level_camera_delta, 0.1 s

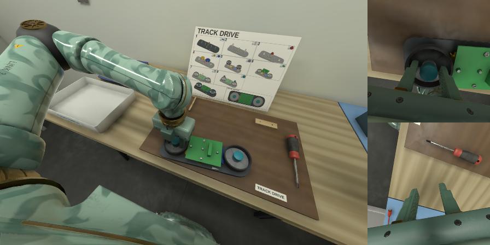R 436 235 81, 0 100 0, -18 0 98, 39. L -28 368 213, 0 100 -1, 91 0 -41, 40. Base. Camera 424, 0 78 63, 100 0 0

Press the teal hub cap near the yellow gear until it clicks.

R500500500 L500489500500500500500 B500500500
